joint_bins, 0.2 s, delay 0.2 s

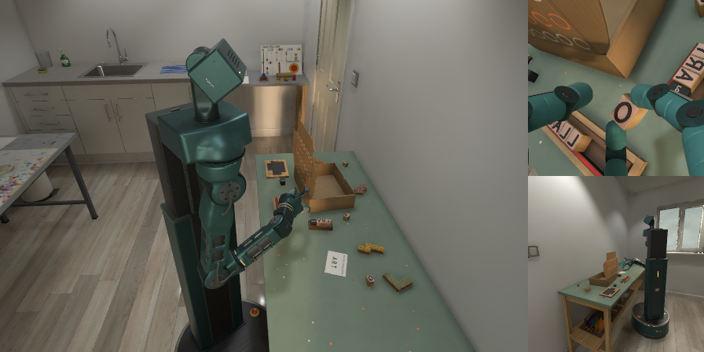R joints -79 -16 135 71 -54 100, 5 382 120, -29 78 -55, 62 -29 -73, 33, tips 0 -30 152, 20 11 156, -19 11 156. Torso joints 605. Base. Camera 715 -335 929, -67 50 -55, 60 80 -1

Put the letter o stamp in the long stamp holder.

110 137 124 110 119 153 31 128 128 128 128 128 128 128 128 128 128 128 128 128
